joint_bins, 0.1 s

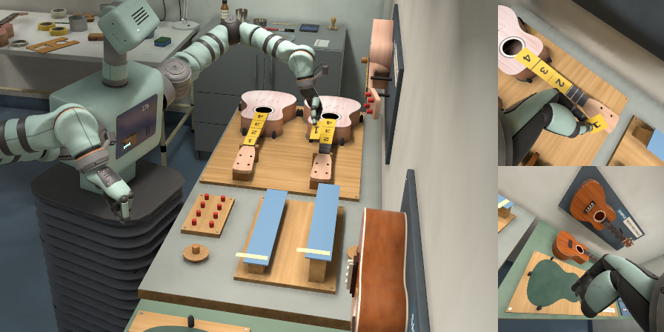R joints 107 124 -79 125 118 -87 67, 381 -433 287, 0 0 -100, 97 -25 0, 0, tips 17 37 67, 15 39 104, 5 37 62. L joints 77 106 -74 105 -89 69 -87, 481 401 174, 31 -74 -60, -14 -66 74, 0, tips 13 -32 105, 14 -41 105, 6 -37 58. Torso joints 237. Base. Camera 1005 -1164 934, -38 79 -49, 90 44 2

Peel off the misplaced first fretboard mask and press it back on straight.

128 128 128 128 128 128 128 0 128 128 128 128 128 128 128 128 128 129 128 128 126 118 140 135 0 128 128 128 128 128 128 128 128 128 128 128 128 128
